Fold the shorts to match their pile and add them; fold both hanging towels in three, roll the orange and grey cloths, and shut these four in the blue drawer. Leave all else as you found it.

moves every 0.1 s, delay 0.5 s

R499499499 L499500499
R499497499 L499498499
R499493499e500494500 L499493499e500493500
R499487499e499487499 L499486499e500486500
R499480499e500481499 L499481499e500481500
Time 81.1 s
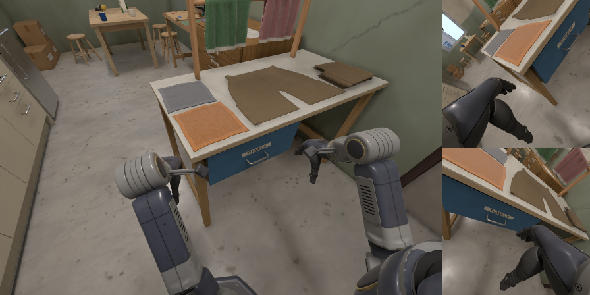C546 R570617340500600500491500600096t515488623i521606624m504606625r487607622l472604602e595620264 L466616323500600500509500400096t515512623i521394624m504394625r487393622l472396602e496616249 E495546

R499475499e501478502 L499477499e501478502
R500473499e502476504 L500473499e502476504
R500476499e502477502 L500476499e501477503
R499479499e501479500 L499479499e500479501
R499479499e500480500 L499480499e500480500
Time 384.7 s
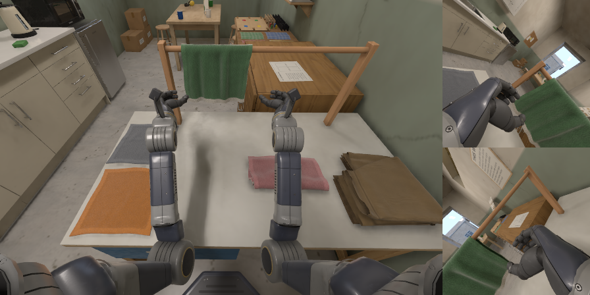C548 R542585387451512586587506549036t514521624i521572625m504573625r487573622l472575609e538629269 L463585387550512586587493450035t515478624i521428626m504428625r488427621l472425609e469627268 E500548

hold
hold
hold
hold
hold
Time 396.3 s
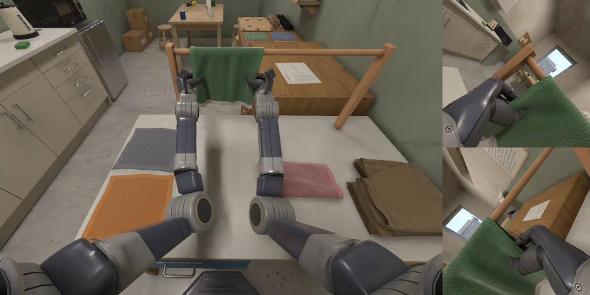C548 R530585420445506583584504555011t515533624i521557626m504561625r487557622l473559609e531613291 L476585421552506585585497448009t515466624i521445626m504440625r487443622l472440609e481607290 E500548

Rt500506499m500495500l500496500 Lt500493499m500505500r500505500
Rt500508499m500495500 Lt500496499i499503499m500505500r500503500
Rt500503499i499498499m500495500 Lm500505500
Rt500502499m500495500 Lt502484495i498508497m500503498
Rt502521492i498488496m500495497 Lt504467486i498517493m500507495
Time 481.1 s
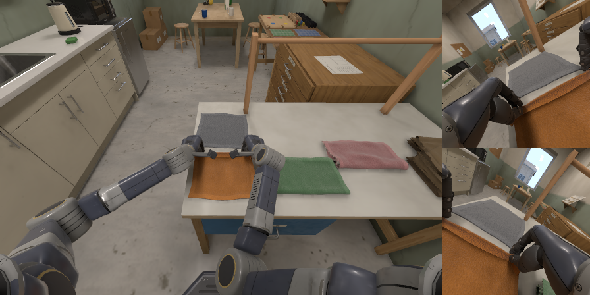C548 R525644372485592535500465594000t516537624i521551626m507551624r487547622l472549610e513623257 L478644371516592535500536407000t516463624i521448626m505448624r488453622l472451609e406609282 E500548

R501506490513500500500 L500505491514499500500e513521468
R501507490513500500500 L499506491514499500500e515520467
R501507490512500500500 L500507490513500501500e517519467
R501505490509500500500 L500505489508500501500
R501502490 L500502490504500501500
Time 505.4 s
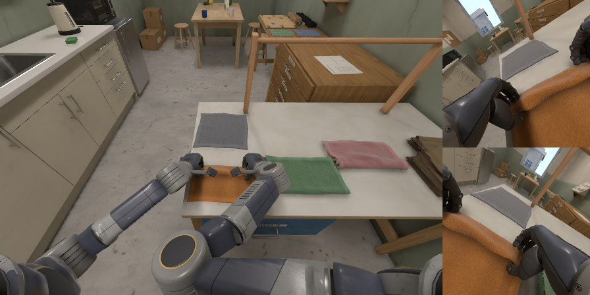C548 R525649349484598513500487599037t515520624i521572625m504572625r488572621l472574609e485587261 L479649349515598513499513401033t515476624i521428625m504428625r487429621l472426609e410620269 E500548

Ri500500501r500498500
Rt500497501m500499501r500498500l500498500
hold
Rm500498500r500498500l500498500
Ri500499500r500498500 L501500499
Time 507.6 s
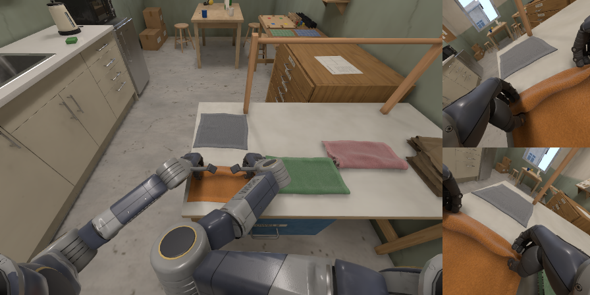C548 R525648348484598510500489599026t515525624i521567625m504567625r488564622l472565610e485586262 L479649349515598510499510401036t515479624i521428625m504428625r487427622l472425609e410619270 E500548

hold
hold
R501499499
hold
hold
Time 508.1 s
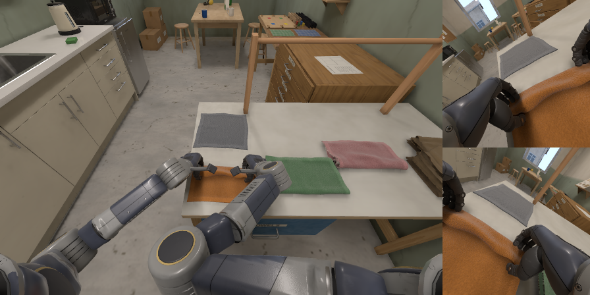C548 R525649347484598511500489599042t515519624i521575625m504575625r488576621l473578609e485586260 L479649349515598510499510401036t515479624i521428625m504428625r487427622l472425609e410619270 E500548

R501499499499500500500t500501500i500499500m500499500r500499500l500499500
R500497498498500500500t500504500i500498500r500494500l500494500
R500494498497500500500t501513498i500494499m500497499
R499492499496500500500t500504500i500498500m500499500r500495500l500495500
R499492501494499500500t501511498i500494499m500496499r500497500l500497500
R500493505493499500500t499495501i500501501m500499501r500502500l500502500
R501494508492500500500r500503500e503483521
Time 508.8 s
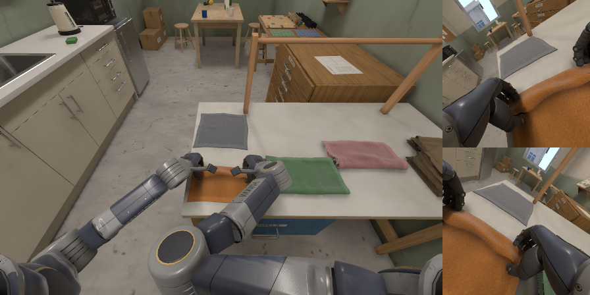C548 R525648346484598509500491600040t515519624i521575625m504575625r488575621l473577609e484585261 L479649349515598510499510401036t515479624i521428625m504428625r487427622l472425609e410619270 E500548

R501495510493500500500e504486520
R501498510495500500500i500501500e505491517
R501500509496500500500
R501501508496500500500
R501502507496500500500
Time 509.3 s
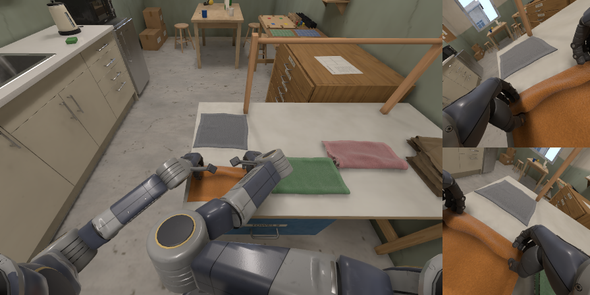C548 R524645348485599497500503600032t515525624i521571625m504572625r488571621l473574609e485578268 L479649349515598510499510401036t515479624i521428625m504428625r487427622l472425609e410619270 E500548

R501502506
R501501504499500500500
hold
hold
hold
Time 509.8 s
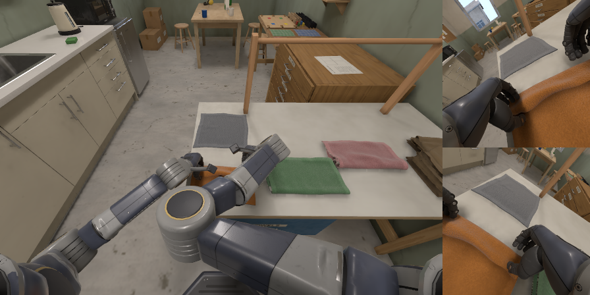C548 R525645353485598488500512599035t515522624i521572626m504572626r488573621l473574609e487575275 L479649349515598510499510401036t515479624i521428625m504428625r487427622l472425609e410619270 E500548

R500502499 L501496499499500500500
R500504499 L502493498498500500500
R500505499 L501492498497499500500
R501505499501501500500 L501492499496499500500
R501505499 L501492502495500500500
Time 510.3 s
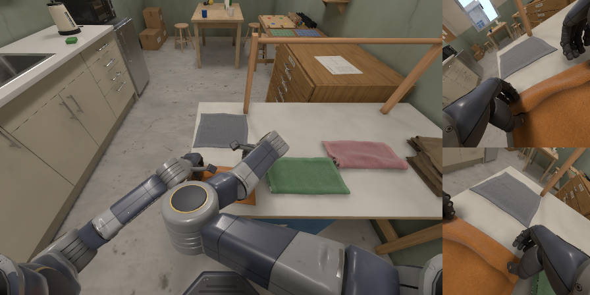C548 R525645354485598488500513599035t515522624i521572626m504572626r488573621l473574609e488575277 L479649349515598510499510400036t515479624i521428625m504428625r487427622l472425609e410619270 E500548

R501504499 L500493506494500500500
R500503499 L500495508493500500500e500487520
R501502499 L501496509493500500500e501487520
R501501499 L501498510495500500500e502490516
R501501499 L501500509496500500500
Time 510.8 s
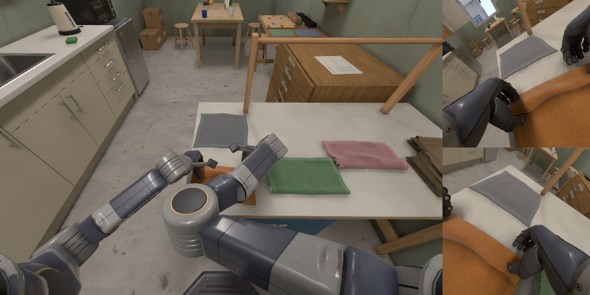C548 R524648354485598488501512599035t515522624i521572626m504572626r488573621l473574609e488577276 L479645349515599504500504400036t515479624i521428625m504428625r487427622l472425609e410617275 E500548

L501501509497500500500
L501502508497500500500
L500502507497500500500
L501502505498500500500
L501502503499500500500
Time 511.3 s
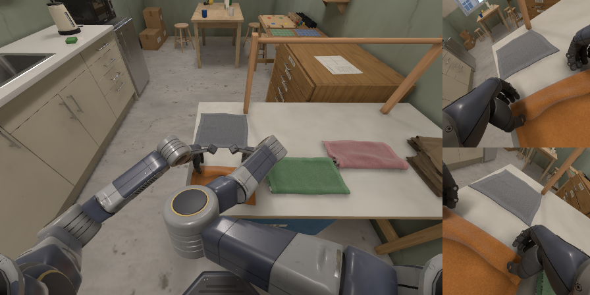C548 R524649354485598488501512599035t515522624i521572626m504572626r488573621l473574609e488578276 L479644354516599492500492400036t515479624i521428625m504428625r487427622l472425609e411611283 E500548

hold
hold
hold
L500501499
L500504499
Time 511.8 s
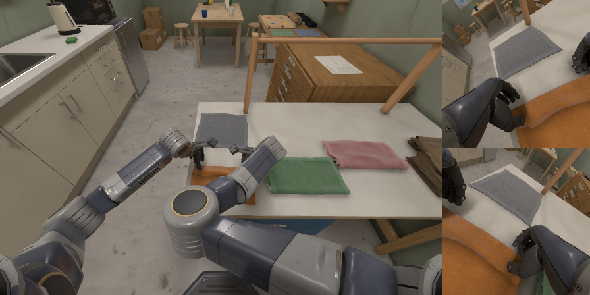C548 R524649354485598488501512599035t515522624i521572626m504572626r488573621l473574609e488578276 L479645357516598488500487401036t515479624i521428625m504428625r487427622l472425609e412609287 E500548

L501506499
L501506499
L501506499
L500505499
hold
hold
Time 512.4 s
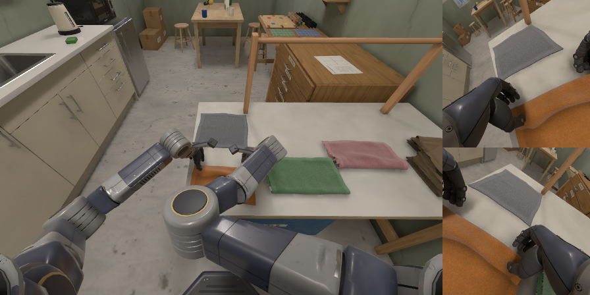C548 R524649354485598488501512599035t515522624i521572626m504572626r488573621l473574609e488578276 L479647357516598488500488401036t515479624i521428625m504428625r487427622l472425609e412610286 E500548

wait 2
R501501499 L501500499
R500502499 L501502499
L501503499
R500501499 L501503499
Rt501499500 L501503499
R500502499 L502502499
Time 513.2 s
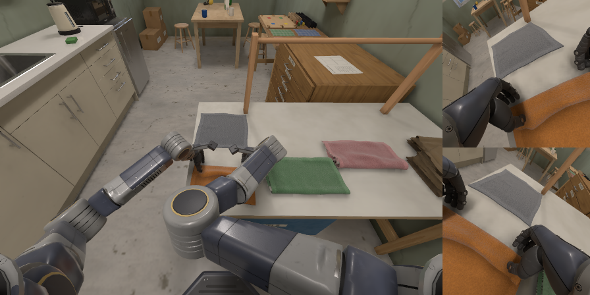C548 R524649354485598488501512599035t515522624i521572626m504572626r488573621l473574609e488578276 L479649357516598488500488401036t515479624i521428625m504428625r487427622l472425609e413611285 E500548

R500502499 L501501499
R500502499 L501502499
hold
Lt501499501
hold
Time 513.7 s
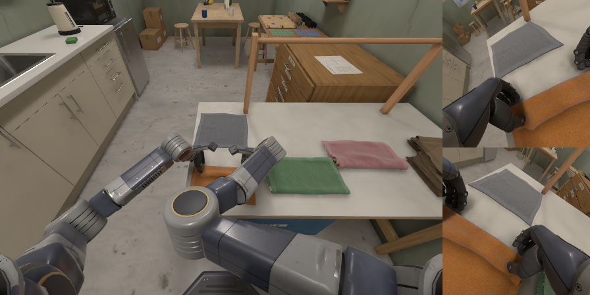C548 R524650354485598488501512599035t515522624i521572626m504572626r488573621l473574609e488579276 L479651357516598488500488401036t515479624i521428625m504428625r487427622l472425609e413611285 E500548

Rm500501500 Lm499499501
hold
Rt500504500i500494500m500495500r500495500l500495500 Lt500493500i500505500m500504501r500505500l500505500
Rm500495500 Lt500492499m500505500
Rt500504500r500495500l500495500 Li500505500m500505500r500505500l500505500
R501501499t500505500i500494500m500495500r500495500l500495500 Lt500492499i500506500m500506500r500506500l500505500
Ri500494500m500495500r500495500l500495500 Li500505500m500505500r500505500l500505500
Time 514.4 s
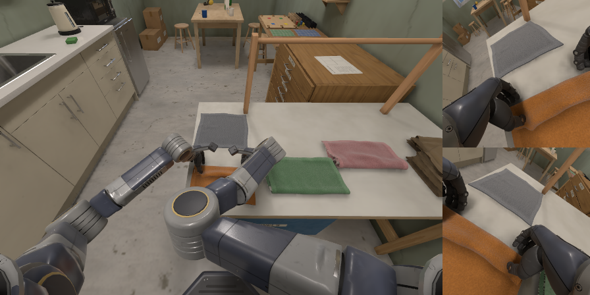C548 R524651354485598489501512599036t515521624i521572626m504572625r488573621l473574609e488579276 L479651358516598488500488401036t515479625i521428625m504428625r487427622l472425609e413611285 E500548

Rt500505500i500494500m500495500r500495500l500495500 Li500506500m500505500r500506500l500505500
Rt500506500i500494500m500495500r500495500l500495500 L501502499t500495500i500506500m500506500r500506500l500505500
Rt500506500i500494500m500495500r500495500l500495500 Lt500494500i500506500m500505500r500506500l500505500
R501502500t500507500i500494500m500495500r500495500l500495500 L501503499t500499500i500506500m500506500r500506500l500505500
Rt500507500i500493500m500495500r500495500l500495500 Li500506499m500506499r500506500l500505500
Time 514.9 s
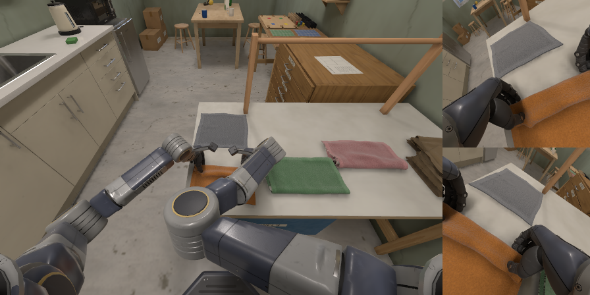C548 R524651354485598488501512599024t515524625i521563626m504565625r488565622l472567609e488579276 L479651357516598488500487401022t515473625i521436626m504436626r487436622l472433609e413611285 E500548

Rt500503499i500493499m500495500r500495500l500495500 Li500507499m500506499r500506500l500505500
Ri500492499m500494500r500495500l500495500 Lt500499499i500506499m500507499r500506500l500505500
R500503499i500493498m500494500r500495500l500495500 Li500505500r500506500l500505500
Rm500493499r500495500l500495500 Li500506499m500506499r500505499l501505500
Rm500493499r500495500l500495500 Li500506499m500507499l501506500
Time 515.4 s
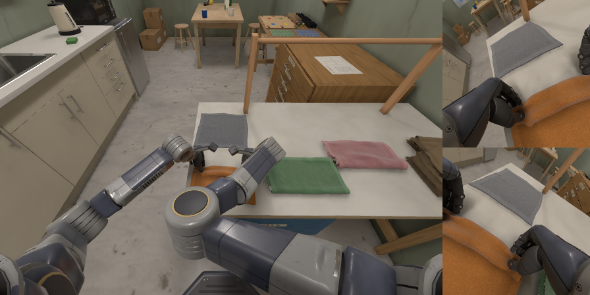C548 R524651354485598488501512599015t515527626i521555626m504558626r488557622l472559609e488579276 L479651358516598488500488401014t515472625i521444626m504443626r487444622l472440609e413612285 E500548

R501502498t501513497i499496498m500496497r500495500 Lt501490498i500505498m501504498
Rt503530490i498487494m501492495l501497500 Lt503473492i499512495m501508496
Rt505544480i497480489m502488492 L501503499t505458481i498519490m502512492
Rt506546477i497480488m501488494 Lt506454477i497520489m501514493
Lm500513493
